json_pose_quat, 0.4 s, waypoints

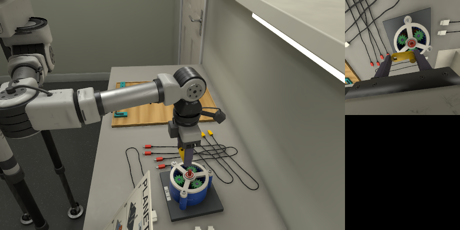R 690 -305 139, 1 0 -100, 11 -99 0, 59. Base. Camera 587 -802 641, 11 80 -59, 99 -12 2
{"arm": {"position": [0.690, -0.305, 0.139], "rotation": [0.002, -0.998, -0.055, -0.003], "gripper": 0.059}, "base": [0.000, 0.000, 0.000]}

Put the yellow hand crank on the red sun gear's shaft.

{"arm": {"position": [0.706, -0.353, 0.124], "rotation": [-0.003, -0.998, -0.060, -0.004], "gripper": 0.049}}
